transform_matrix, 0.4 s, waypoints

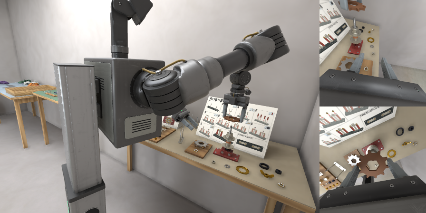R 588 -196 227, 0 0 -100, 7 -100 0, 81. L 441 -64 161, 26 -83 -50, -96 -29 0, 50. Base. Camera -195 -588 488, 58 77 -27, 80 -59 5
right matrix: 0.998 0.066 -0.003 0.588 0.066 -0.998 0.000 -0.196 -0.003 0.000 -1.000 0.227; gripper: 0.081
left matrix: 0.144 -0.956 0.257 0.441 -0.476 -0.294 -0.829 -0.064 0.867 -0.003 -0.498 0.161; gripper: 0.050
base: 0.000 0.000 0.000

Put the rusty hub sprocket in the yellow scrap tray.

right matrix: 0.998 0.068 -0.001 0.588 0.068 -0.998 0.001 -0.197 -0.001 -0.001 -1.000 0.228; gripper: 0.070
left matrix: 0.143 -0.957 0.252 0.440 -0.476 -0.290 -0.830 -0.064 0.867 -0.001 -0.498 0.161
base: 0.000 0.000 0.004
